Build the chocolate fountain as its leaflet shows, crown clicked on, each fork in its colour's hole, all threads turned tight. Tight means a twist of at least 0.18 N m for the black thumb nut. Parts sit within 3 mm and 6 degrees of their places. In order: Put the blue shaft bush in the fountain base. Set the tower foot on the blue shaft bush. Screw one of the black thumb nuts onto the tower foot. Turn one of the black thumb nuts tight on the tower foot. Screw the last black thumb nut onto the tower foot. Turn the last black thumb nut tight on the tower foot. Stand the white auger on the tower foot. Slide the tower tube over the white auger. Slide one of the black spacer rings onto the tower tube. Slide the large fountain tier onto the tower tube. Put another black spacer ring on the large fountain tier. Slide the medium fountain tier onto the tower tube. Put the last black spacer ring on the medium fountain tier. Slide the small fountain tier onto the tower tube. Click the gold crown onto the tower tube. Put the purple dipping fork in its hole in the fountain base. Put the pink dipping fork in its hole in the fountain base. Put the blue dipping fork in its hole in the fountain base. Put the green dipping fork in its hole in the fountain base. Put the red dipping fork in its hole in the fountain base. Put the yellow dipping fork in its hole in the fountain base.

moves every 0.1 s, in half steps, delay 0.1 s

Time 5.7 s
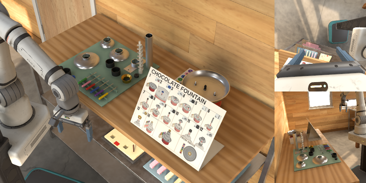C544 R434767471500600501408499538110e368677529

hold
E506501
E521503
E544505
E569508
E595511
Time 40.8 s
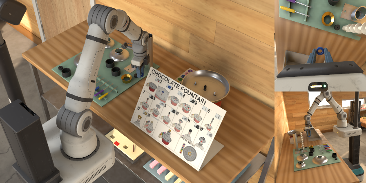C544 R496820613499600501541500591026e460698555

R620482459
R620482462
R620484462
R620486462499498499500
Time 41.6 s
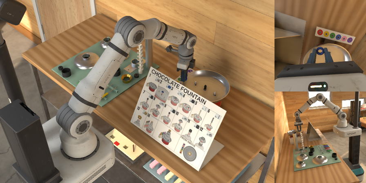C544 R549814597499600500540500591026e486707547

R602508466
R579512475500500497500
R554514483
R525512492
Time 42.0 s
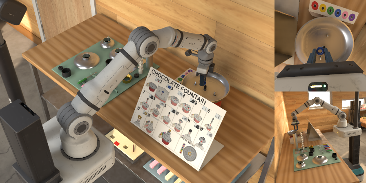C544 R569816591500600501540500592026e498718544

R508508497
hold
R499500501
hold
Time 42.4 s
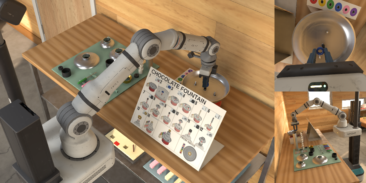C544 R571818590500600500540500591026e500721544

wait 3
R500502503
R501504504
R500504506
R501504507
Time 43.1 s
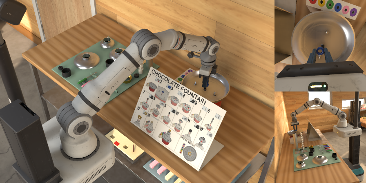C544 R571818591500600500540499592026e500721545

R501506507
R501508507
R500508508
R500506506
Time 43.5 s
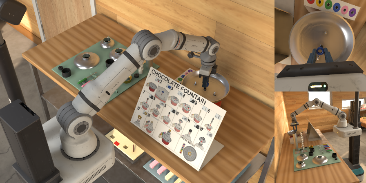C544 R572820593500600500540500592026e501723546

R501506504
R501508501
R499510501
R497510500
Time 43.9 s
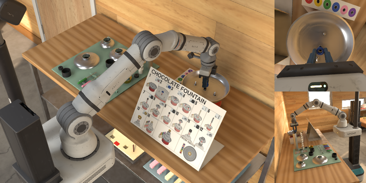C544 R572821594500600501540499591026e501724546

R499510499
R500510500
R500510500
R500510500
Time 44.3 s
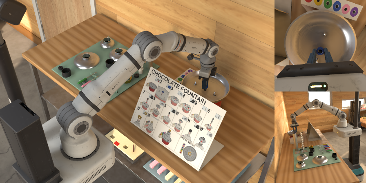C544 R572823594500600500540500591026e501725547

R500510500
R500510500
R500510500
R500510500
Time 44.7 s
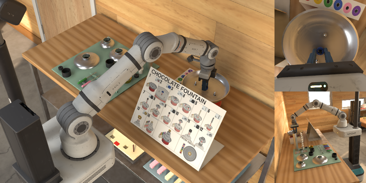C544 R572826594500600500540499591026e502726547

R500508500
R500508500
R500508500
hold
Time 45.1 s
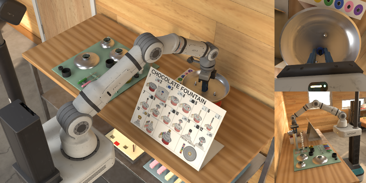C544 R572828594500600500540499591026e502727548

R499502499
hold
hold
R499502499500500500512
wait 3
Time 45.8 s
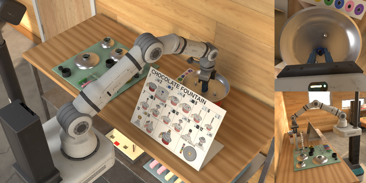C544 R572829594500600501540499591026e503727548

hold
hold
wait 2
R500490500
R500476500
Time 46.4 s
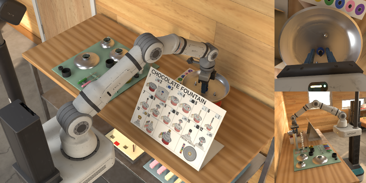C544 R572829594500600501540499591038e503727548

R497456497
R492434494
R483412486
R473398479
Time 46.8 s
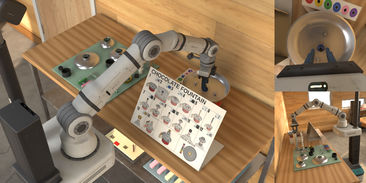C544 R571820593500600501540499591038e500722546

R465388470499502501500
R459384467499504501500
R456382465499506499500
R456382465499506499528
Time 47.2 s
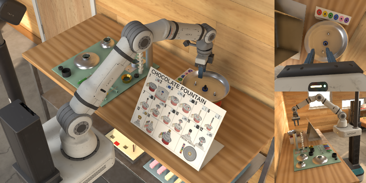C544 R565799588500600500541500591038e490706539

R456382465499508499500
R456384467499510499500
R453390473499510499500
R448402484497508500500
